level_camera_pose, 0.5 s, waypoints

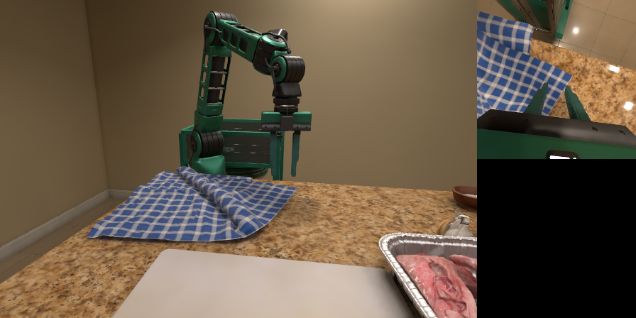R 126 234 769, 0 100 0, 100 0 -7, 44. Camera 1207, 0 25 97, 100 0 0
R532559442500600500600500493044

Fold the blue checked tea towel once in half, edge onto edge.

R533568447500600500598500481044
